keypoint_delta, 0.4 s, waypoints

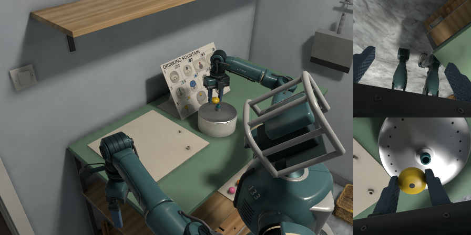R 177 793 1251, -1 100 -1, 94 1 35, 40. L -144 696 562, 0 100 0, 15 0 99, 110. Base. Camera 964, 0 58 81, 100 0 0

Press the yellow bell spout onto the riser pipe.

R521514520510500509491499496 L500500500 B500500500
